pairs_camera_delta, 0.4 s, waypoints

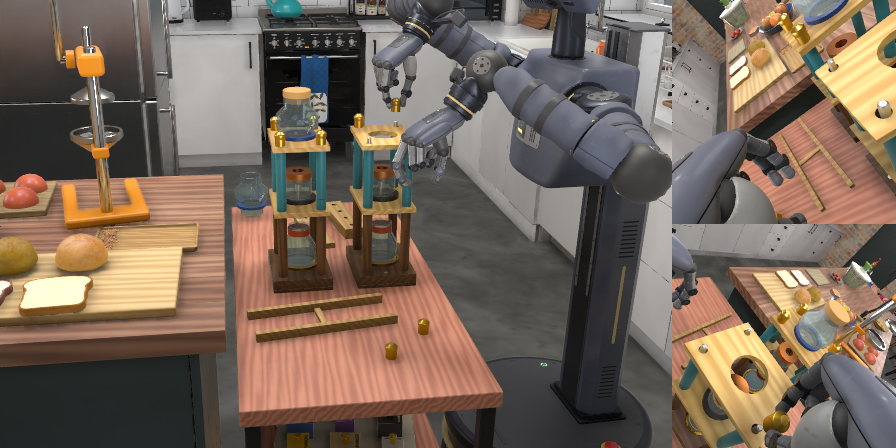R 122 -252 1604, 0 93 36, -86 18 -48, 8, tips 15 29 124, 16 60 125, 7 45 63, -10 42 56, -22 42 51. L 154 -83 1417, -1 93 37, 98 -6 17, 35, tips 15 -22 124, 24 -71 125, 6 -72 125, -10 -40 66, -21 -39 60. Base. Camera 699, 0 -93 -36

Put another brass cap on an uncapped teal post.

R: position x=+2 y=+15 z=+4 rotation rx=+0.4 ry=-0.1 rz=+0.1 grip=-8 thumb thumb_x=+1 thumb_y=+10 thumb_z=-3 index index_x=+1 index_y=-10 index_z=-3 middle middle_x=+0 middle_y=+0 middle_z=+0 ring ring_x=+1 ring_y=-1 ring_z=+0 little little_x=+1 little_y=-1 little_z=+0 | L: position x=+1 y=+0 z=+1 grip=+1 thumb thumb_x=+0 thumb_y=+0 thumb_z=+0 index index_x=+0 index_y=-1 index_z=+0 middle middle_x=+0 middle_y=+0 middle_z=+0 ring ring_x=+0 ring_y=+0 ring_z=+0 little little_x=+0 little_y=+0 little_z=+0 | base forward=+0 left=+0 turn_left=+0.0
